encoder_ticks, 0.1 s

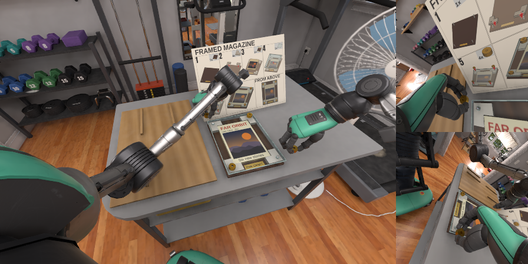R joints 65 28 -51 76 89 -91 -77, 524 -87 890, 8 -2 -100, -40 92 -5, 13, tips 15 32 124, 24 58 124, 6 62 125, -10 43 56, -22 42 51. L joints 47 13 -28 83 -10 -110 78, 590 233 875, 1 0 -100, -40 -92 0, 14, tips 15 -34 124, 23 -62 125, 6 -63 125, -10 -43 56, -22 -42 51. Torso joints 248. Base. Head 25 40. Camera 129 36 1301, 61 32 -73, 42 -90 -5
2784,2364,1463,2911,3063,1014,1177,13,15,32,124,24,58,124,6,62,125,-10,43,56,-22,42,51,2581,2199,1734,2997,1933,793,2940,14,15,-34,124,23,-62,125,6,-63,125,-10,-43,56,-22,-42,51,248,0,0,2048,2335,2507

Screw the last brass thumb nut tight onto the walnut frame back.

2816,2293,1438,2806,3076,958,1082,0,16,46,120,22,52,122,6,54,122,-11,42,56,-21,41,52,2596,2168,1726,2965,1912,776,2975,0,16,-48,119,23,-55,123,6,-56,122,-10,-42,56,-22,-42,51,248,0,0,2048,2334,2507
